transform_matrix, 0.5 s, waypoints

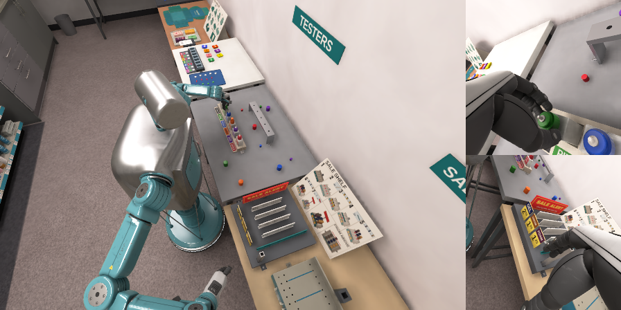R 280 -484 188, 0 0 -100, 51 86 0, 96, tips 15 -12 123, 21 106 124, 4 106 125. L 248 555 96, 0 0 -100, -25 -97 0, 29, tips 15 -25 124, 24 -69 125, 6 -69 125. Base. Camera 355 -535 1114, -4 56 -83, 100 4 -2
right matrix: -0.863 0.505 0.000 0.280 0.505 0.863 -0.001 -0.484 -0.001 -0.001 -1.000 0.188; gripper: 0.096; thumb: 0.015 -0.012 0.123; index: 0.021 0.106 0.124; middle: 0.004 0.106 0.125
left matrix: 0.969 -0.249 -0.001 0.248 -0.249 -0.969 0.003 0.555 -0.002 -0.003 -1.000 0.096; gripper: 0.029; thumb: 0.015 -0.025 0.124; index: 0.024 -0.069 0.125; middle: 0.006 -0.069 0.125
base: 0.000 0.000 0.000

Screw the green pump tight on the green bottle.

right matrix: -0.862 0.506 0.000 0.280 0.506 0.862 0.000 -0.484 0.000 0.000 -1.000 0.188
left matrix: 0.836 -0.549 -0.001 0.247 -0.549 -0.836 0.003 0.555 -0.002 -0.002 -1.000 0.097; gripper: 0.020; thumb: 0.015 -0.027 0.124; index: 0.024 -0.061 0.125; middle: 0.007 -0.066 0.125
base: -0.001 0.000 0.000
